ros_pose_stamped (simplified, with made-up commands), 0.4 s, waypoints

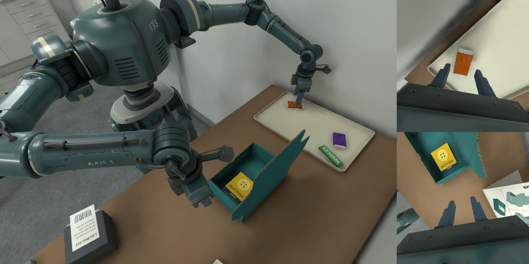R 516 -121 996, 8 14 -99, 96 -26 4, 36. L 399 542 833, 0 0 -100, 60 -80 0, 57. Base. Camera 703 -227 1459, -56 37 -74, 64 76 -11
right_pose: {position: {x: 0.5158, y: -0.1213, z: 0.9961}, orientation: {x: -0.791, y: -0.607, z: -0.073, w: 0.031}}
right_gripper: {position: 0.0360}
left_pose: {position: {x: 0.3992, y: 0.5420, z: 0.8328}, orientation: {x: -0.948, y: -0.317, z: 0.001, w: 0.001}}
left_gripper: {position: 0.0571}
base: {forward: 0.0000, left: 0.0000, turn_left: 0.000}

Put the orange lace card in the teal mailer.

right_pose: {position: {x: 0.5155, y: -0.1216, z: 0.9962}, orientation: {x: -0.791, y: -0.607, z: -0.073, w: 0.030}}
left_pose: {position: {x: 0.3988, y: 0.5428, z: 0.7994}, orientation: {x: -0.948, y: -0.317, z: 0.000, w: 0.001}}
base: {forward: -0.0001, left: 0.0000, turn_left: 0.000}
